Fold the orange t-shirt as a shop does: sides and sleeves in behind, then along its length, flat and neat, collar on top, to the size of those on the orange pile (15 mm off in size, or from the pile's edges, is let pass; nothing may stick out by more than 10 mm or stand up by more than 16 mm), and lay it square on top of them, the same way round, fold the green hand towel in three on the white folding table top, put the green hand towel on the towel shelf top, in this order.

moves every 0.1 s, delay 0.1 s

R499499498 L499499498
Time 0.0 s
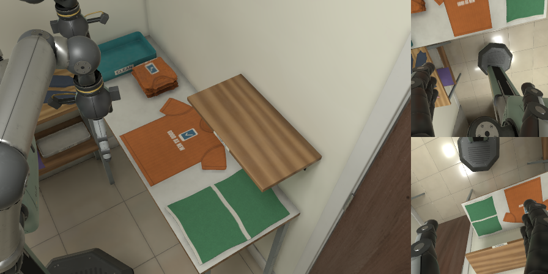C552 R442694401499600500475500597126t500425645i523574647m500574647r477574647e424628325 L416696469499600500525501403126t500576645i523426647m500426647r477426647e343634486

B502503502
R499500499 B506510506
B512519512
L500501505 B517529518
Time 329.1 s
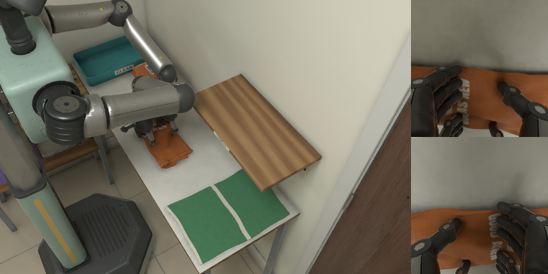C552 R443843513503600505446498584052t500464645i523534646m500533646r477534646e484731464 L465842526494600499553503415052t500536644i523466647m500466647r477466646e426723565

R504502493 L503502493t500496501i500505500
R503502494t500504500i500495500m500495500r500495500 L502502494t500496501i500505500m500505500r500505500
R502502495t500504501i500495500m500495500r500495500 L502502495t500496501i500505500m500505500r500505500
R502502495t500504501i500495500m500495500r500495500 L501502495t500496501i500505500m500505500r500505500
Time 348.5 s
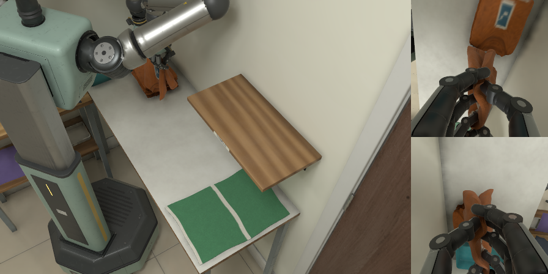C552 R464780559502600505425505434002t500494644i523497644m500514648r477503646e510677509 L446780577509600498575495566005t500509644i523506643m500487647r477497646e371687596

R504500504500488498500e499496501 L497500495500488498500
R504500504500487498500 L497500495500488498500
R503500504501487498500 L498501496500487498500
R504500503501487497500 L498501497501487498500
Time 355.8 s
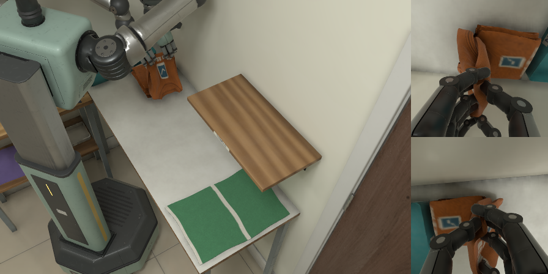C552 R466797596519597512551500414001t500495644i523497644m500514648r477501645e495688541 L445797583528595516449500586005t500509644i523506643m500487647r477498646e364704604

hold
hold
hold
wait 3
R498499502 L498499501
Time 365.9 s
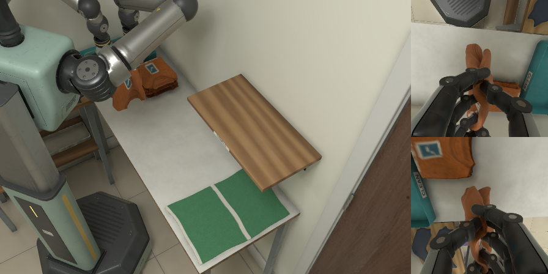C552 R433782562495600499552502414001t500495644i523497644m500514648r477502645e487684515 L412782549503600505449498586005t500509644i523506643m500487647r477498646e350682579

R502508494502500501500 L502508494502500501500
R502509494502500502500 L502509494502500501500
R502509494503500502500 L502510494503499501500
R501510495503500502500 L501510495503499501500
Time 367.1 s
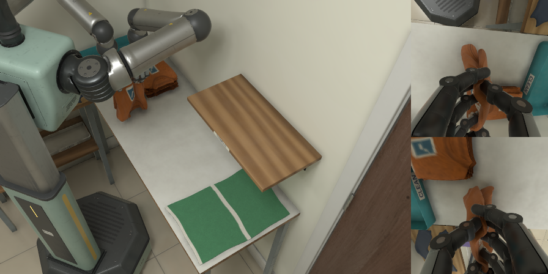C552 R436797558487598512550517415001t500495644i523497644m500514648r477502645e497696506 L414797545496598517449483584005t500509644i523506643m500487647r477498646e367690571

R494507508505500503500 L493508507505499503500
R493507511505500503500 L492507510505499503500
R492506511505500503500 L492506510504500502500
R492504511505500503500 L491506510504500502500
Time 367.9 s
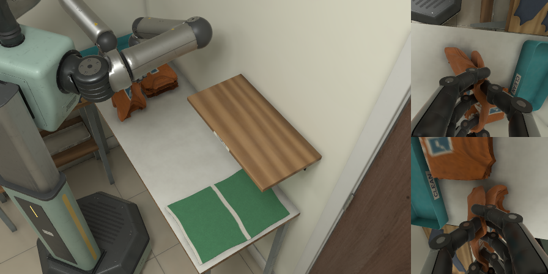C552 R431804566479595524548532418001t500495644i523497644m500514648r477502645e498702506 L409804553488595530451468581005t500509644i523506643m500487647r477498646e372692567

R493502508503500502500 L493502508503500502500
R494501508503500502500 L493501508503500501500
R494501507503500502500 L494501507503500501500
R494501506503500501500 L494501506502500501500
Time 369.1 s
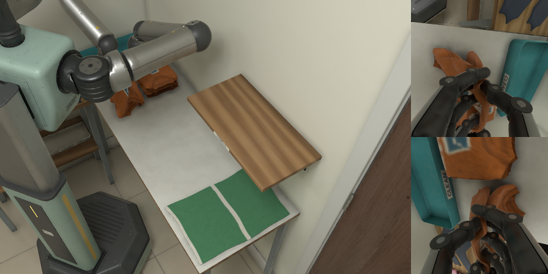C552 R427805573475591532546541421001t500495644i523497644m500514648r477502645e497706507 L405805560484591537452460578005t500509644i523506643m500487647r477499646e373693566

R498499499
hold
hold
hold
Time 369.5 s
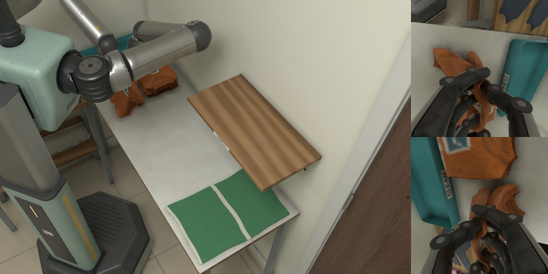C552 R427805573475591532546541421001t500495644i523497644m500514648r477502645e497706507 L405805560484591537452460578005t500509644i523506643m500487647r477499646e373693566

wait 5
R499501498 L499501499
R500503498 L499503498
R500504497 L500504497
R500504497499500499500 L500504497
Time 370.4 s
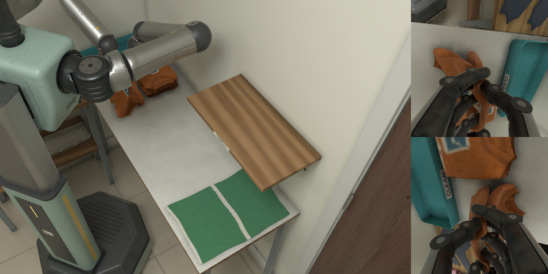C552 R427806573475591532546541421001t500495644i523497644m500514648r477502645e497706507 L405806560484591537452460578005t500509644i523506643m500487647r477499646e373693566

R500504497 L500505497499500500500
R500505498 L500505497499500499500
R501506497 L500505497499500499500
R501505497499500499500 L501506496499500499500
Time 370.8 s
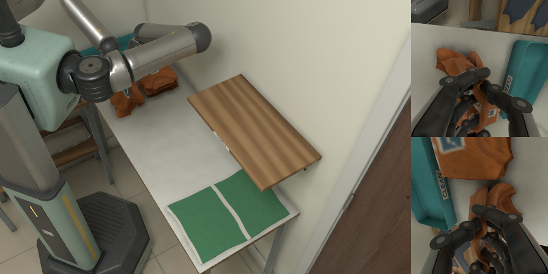C552 R427809572475592531546539421001t500495644i523497644m500514648r477502645e497708507 L406808559484592536452460578005t500509644i523506643m500487647r477499646e374695566

R501505496498500499500 L501506496498500499500
R501506496498500499500 L500506496498501498500
R501506496498499498500 L500506497498501498500
R501506496497499498500 L501507496497500498500
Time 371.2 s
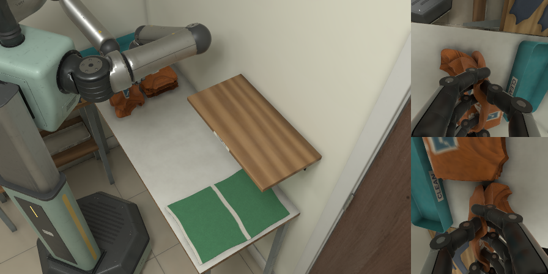C552 R428811570476593529547537420001t500495644i523497644m500514648r477502645e497709508 L407811557486593534451463579005t500509644i523506643m500487647r477499646e373697567

R500507497497500498500 L500507497497500498500
R500507498497500498500 L499507498498500498500
R500506498497500498500 L499507498497500498500
R500506498497500498500 L500506498497500498500
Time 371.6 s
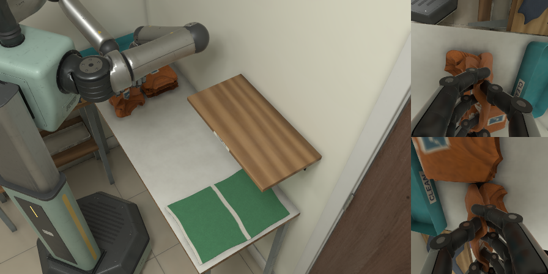C552 R429815569479595525548532419001t500495644i523497644m500514648r477502645e495709510 L407815556488595530451468581005t500509644i523506643m500487647r477499646e372699568

R499506499497500498500 L500506499497500498500
R499506499497500498500 L499506499497500498500
R499505499497500498500 L498505500497500498500
R499505499497500498500e492498510 L499505499497500498500e492509507
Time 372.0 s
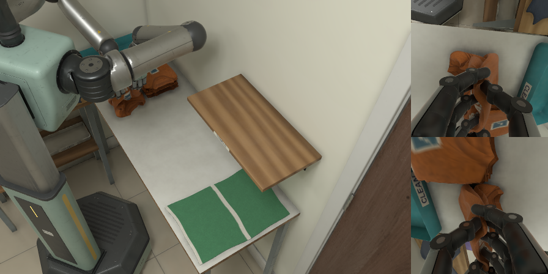C552 R429818569481596520549527417001t500495644i523497644m500514648r477502645e493710513 L408818556491596526450473582005t500509644i523506643m500487647r477499646e370701570

R499504500498500498500 L499504499498500498500e492512507
R499503500499500498500 L498504500498500499500e491512507
R499502499499500499500 L498502500499500499500
hold
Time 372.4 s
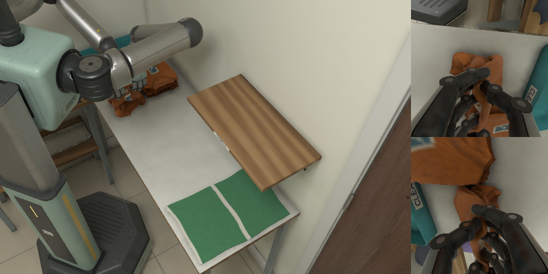C552 R429820569484597517550523417001t500495644i523497644m500514648r477502645e491710516 L408820555493597523449477583005t500509644i523506643m500487647r477499646e366705573

hold
hold
hold
hold
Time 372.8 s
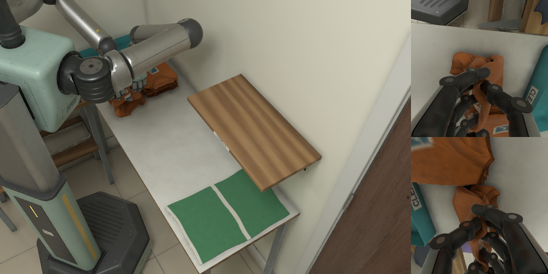C552 R429820568484597517550522416001t500495644i523497644m500514648r477502645e491710516 L408820556493597522449478583005t500509644i523506643m500487647r477499646e366706574

R498494501 L498494501
R497488502 L497489502
R496484503501500500500 L496484503
R496482503 L496482503501500501500
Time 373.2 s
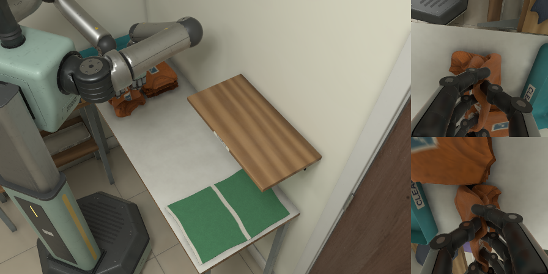C552 R429817569484597517550523416001t500495644i523497644m500514648r477502645e491709517 L408817556493597522449478583005t500509644i523506643m500487647r477499646e365704574

R497479503501500501500 L497480502
R498478501 L498479500
R499477500498500499500 L498477501499500499500
R498476500496500498500 L498476500497500498500
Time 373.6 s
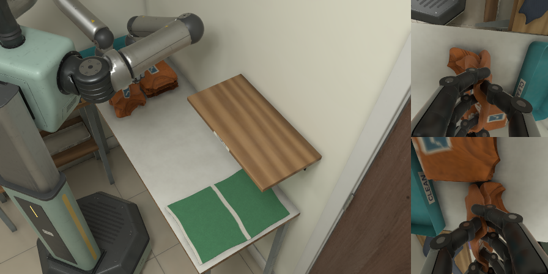C552 R428809570483597518550524416001t500495644i523497644m500514648r477502645e491705515 L407809557493597523450477583005t500509644i523506643m500487647r477499646e363698575

R498475500495500497500 L498475500495500497500
R499475498494500496500 L499475498494500497500
R499475498494500496500 L500475498494500496500e480484507
R500475497494500496500 L500476497494500496500
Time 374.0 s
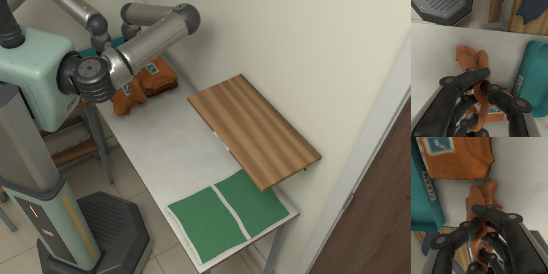C552 R428798570488599510551515415001t500495644i523497644m500514648r477502645e489698517 L407798557497599516449485585005t500509644i523506643m500487647r477499646e355692578

R500476497495501496500 L500477498495501497500
R500478497495501497500e490482505 L500477498495502497500
R501480497495501497500 L499479499495502498500
R500481498496502497500 L499481499496502498500
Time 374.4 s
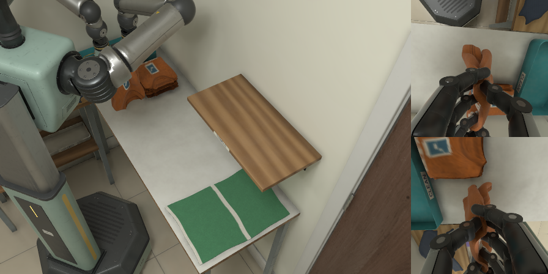C552 R429788569493600502550506414001t500495644i523497644m500514648r477502645e485690520 L407788556502600508450494586004t500509644i523506643m500487647r477499646e347686581

R500483498496502498500 L499484499497501498500
R500486497497501499500 L500486499497501498500
R499492498 L500492499
R499497499499500499500
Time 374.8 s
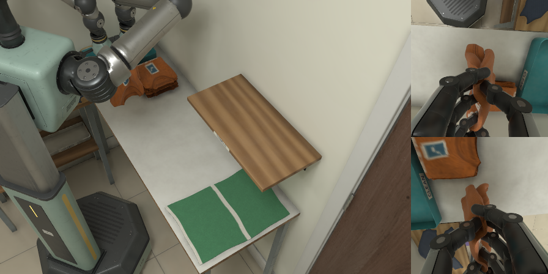C552 R429782568495600498548501412001t500495644i523497644m500514648r477502645e482685520 L408782556505600503452500588004t500509644i523506643m500487647r477499646e342683582

hold
hold
hold
hold
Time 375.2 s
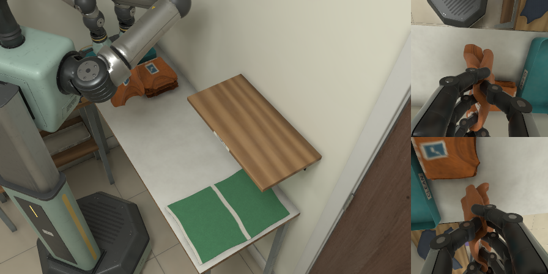C552 R429782568496600497548499412001t500495644i523497644m500514648r477502645e482684521 L408782556505600503452500588004t500509644i523506643m500487647r477499646e342683582

L499500498
hold
L499500498
hold
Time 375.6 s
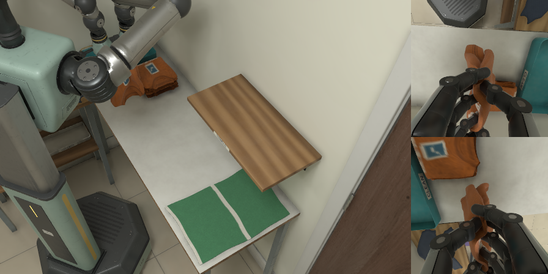C552 R429782568496600497548500413001t500495644i523497644m500514648r477502645e482684521 L408782556504600503452500588004t500509644i523506643m500487647r477499646e342683582

hold
hold
hold
B498501496
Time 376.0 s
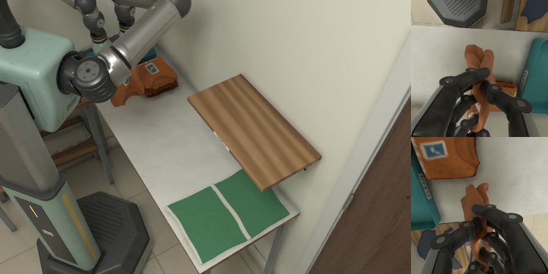C552 R429782568496600497548500413001t500495644i523497644m500514648r477502645e482684521 L408782556504600503452500588004t500509644i523506643m500487647r477499646e342683582

B495502486
B491504473
B487506460
R499498497501500500500 B484507449
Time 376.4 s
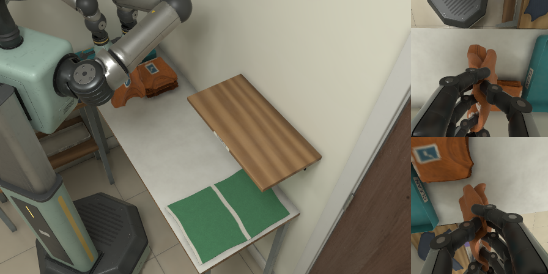C552 R432782564496600497545499411001t500495644i523497644m500514648r477502645e482684514 L410782553505600502455500589004t500509644i523506643m500487647r477499646e345683581

B481509441
L499499499 B479510433
B477511427
B477512425
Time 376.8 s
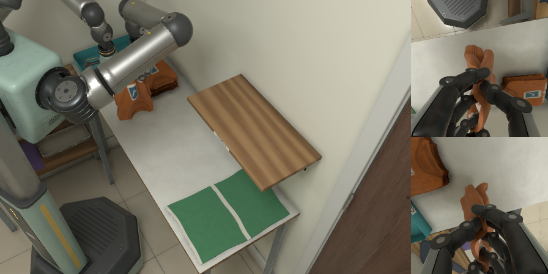C552 R442782544495600499528500404001t500495644i523497644m500514648r477502645e483684486 L418782537505600502472500596004t500509644i523506643m500487647r477499646e359683577

B476512425
B477512426
B478511428
B480510435
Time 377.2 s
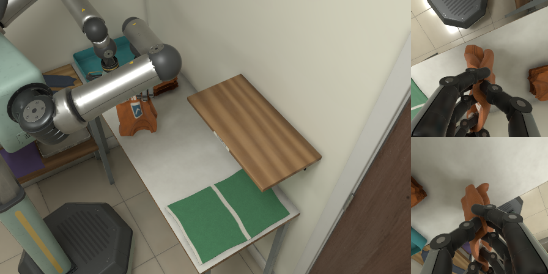C552 R449782514495600500503500400001t500495644i523497644m500514648r477502645e475684451 L424782513505600501497500600004t500508644i523506643m500487647r477499646e375683567

B482509445
B485507455
R499500501 B489505465
B493503477
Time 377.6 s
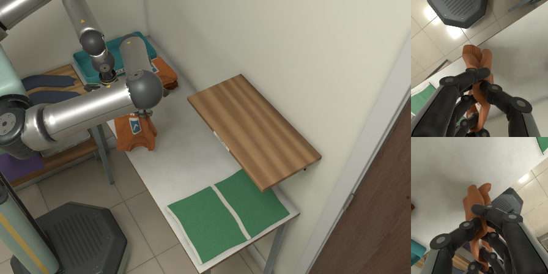C552 R449782494495600501487500401001t500495644i523497644m500514648r477502645e464685426 L424782497505600500513500599004t500508644i523506643m500487647r477499646e386683558

hold
Lt500491496
R499499501
hold
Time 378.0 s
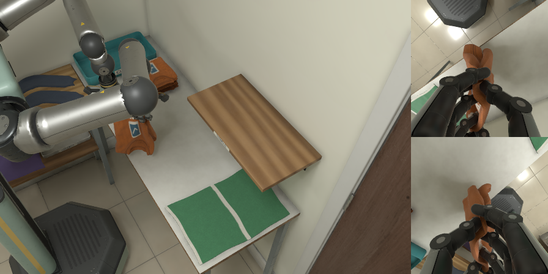C552 R449782490495600501484500401001t500495644i523497644m500514648r477502645e461685421 L424782494505600499516500599004t500508644i523506643m500487647r477499646e389684555

hold
hold
hold
hold
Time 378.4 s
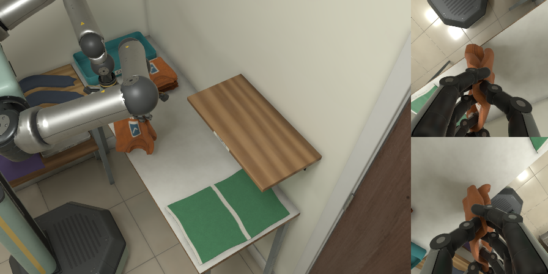C552 R449782491495600501485500401001t500495644i523497644m500514648r477502645e461685421 L424782494505600499516500599004t500508644i523506643m500486647r477499646e389683555

hold
hold
hold
R498499500500503500500 L498499503500503500500
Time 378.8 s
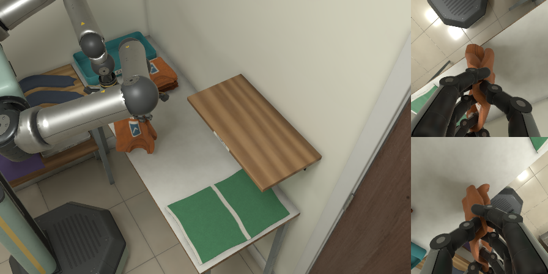C552 R449782491495600501485500401001t500495644i523497644m500514648r477502645e461685421 L424782494505600499516500599004t500508644i523506643m500486647r477499646e389683555

R497500501500506500500 L498500507500506500500
R497501503500509500500 L498501511500509500500
R496501503500510500500 L498501513500510500500
R496501503500511500500e499498504 L498501514500511499500
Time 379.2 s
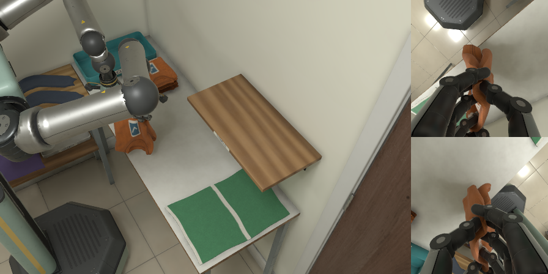C552 R449783492495600501475500403001t500495644i523497644m500514648r477502645e461685421 L424783498505600499526500597004t500508644i523506643m500486647r477499646e387683557

R495502503500512500500e497493506 L498502513500512499500
R495502504500513500500e498496506 L499502514500512500500
R494502504500513500500 L499502515500513500500
R494503504500514500500 L500503516500514500500
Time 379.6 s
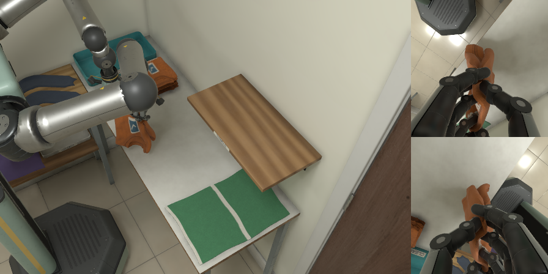C552 R447784493495600502457500410001t500495644i523497644m500514648r477502645e461684423 L424784504505600498543500590004t500508644i523506643m500486647r477499646e384683562

R494504504500514500500 L500503515500514500500
R494504505501514500500 L500503516501514499500
R493503505501514500500 L499504515501514499500
R493504504500514500500 L499504514500514500500
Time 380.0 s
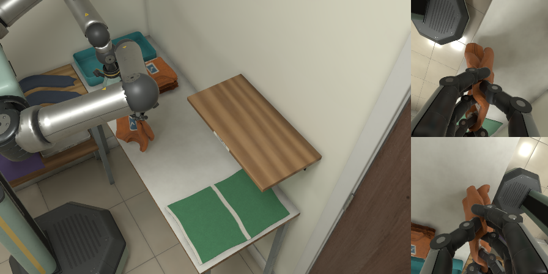C552 R445786496496600503439500421001t500495644i523497644m500514648r477502645e461686425 L425786511505600497561500579004t500508644i523506643m500486647r477499646e380683566

R493504504500513500500 L500504514500513500500
R492505505500513500500 L501505514500513500500
R492505505500513500500 L501505513500512500500
R493504504500512500500 L500505512501511500500
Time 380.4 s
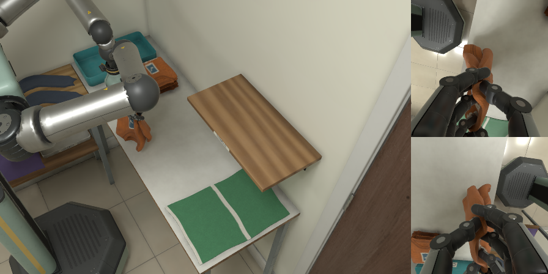C552 R442788498496600504424500435001t500495644i523497644m500514648r477502645e461689428 L425788517503600496576500565004t500508644i523506643m500486647r477499646e378684569

R494504504500510500500 L500504510501510499500
R494504503500509500500 L501503508500509499500e497498502
R494503503500507500500 L500502507500507500500
R496501501501504500500 L500501504500504500500
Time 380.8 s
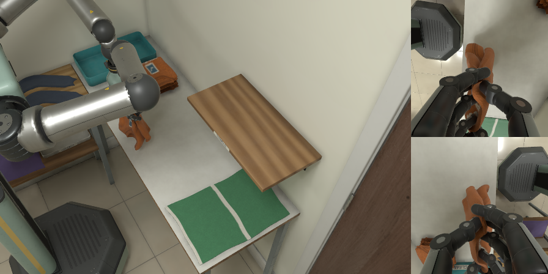C552 R439790500497600504416499447001t500495644i523497644m500514648r477502645e461691430 L426790521503600496584500554004t500508644i523506643m500486647r477499646e376684570

hold
hold
hold
hold
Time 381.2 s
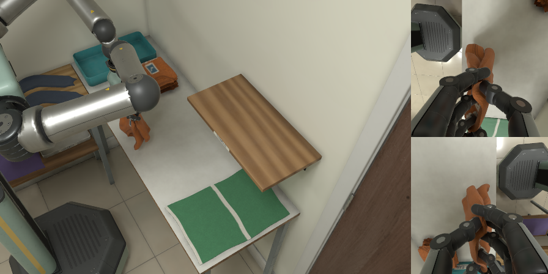C552 R439790500497600505414500448001t500495644i523497644m500514648r477502645e461692430 L426790522503600495586500552004t500508644i523506643m500486647r477499646e376684571

hold
R500499499
hold
L500499499
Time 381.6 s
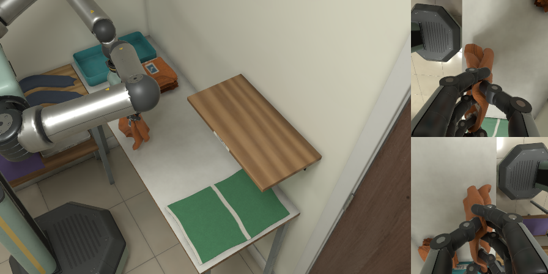C552 R439790500497600505414500448001t500495644i523497644m500514648r477502645e461692430 L426790522503600495586500552004t500508644i523506643m500486647r477499646e376684571

hold
L499499500
hold
hold
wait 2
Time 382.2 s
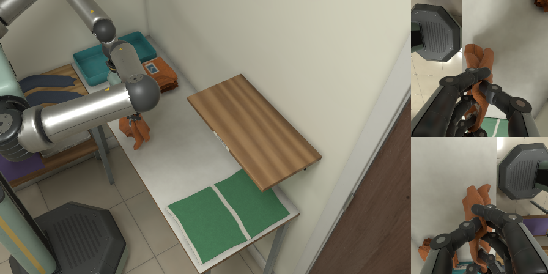C552 R439790500497600505414500448001t500495644i523497644m500514648r477502645e461692430 L426790522503600495586500552004t500508644i523506643m500486647r477499646e376684570

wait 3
Le500514505
Le499528511
L498500500e499532511
Le499532509
